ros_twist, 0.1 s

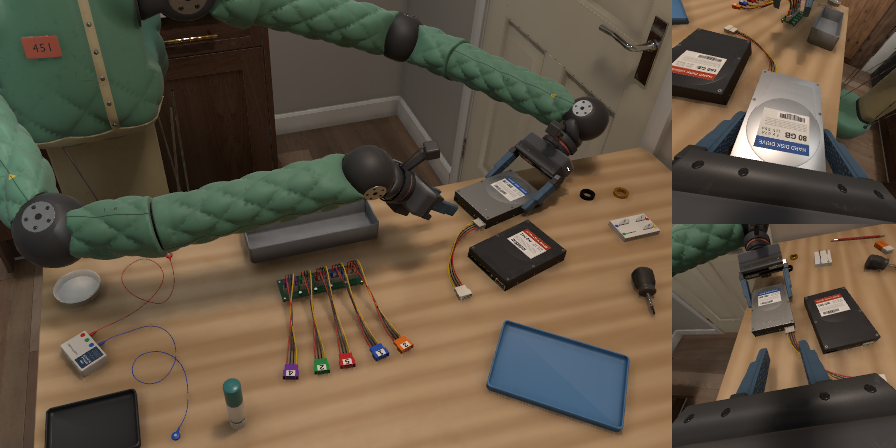R 627 590 96, -13 78 -62, 99 17 0, 41. L 569 783 20, 14 -81 -57, -99 -17 0, 102. Camera 1407 99 863, -69 25 -67, 34 94 0

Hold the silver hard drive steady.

right_twist: {linear: {x: 0.000, y: 0.000, z: 0.000}, angular: {x: 0.00, y: 0.00, z: 0.00}}
right_gripper: {position: 0.041}
left_twist: {linear: {x: -0.002, y: 0.000, z: 0.043}, angular: {x: 0.00, y: 0.00, z: 0.00}}
left_gripper: {position: 0.092}
